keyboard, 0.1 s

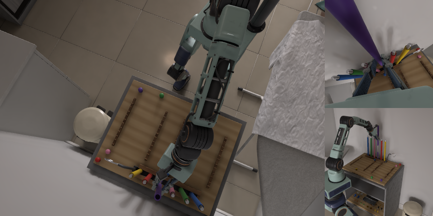R -15 785 -94, -35 76 -54, -84 0 55, 18. Base. Camera 1100, -1 97 22, 100 1 0

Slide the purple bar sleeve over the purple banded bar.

> f20 x5
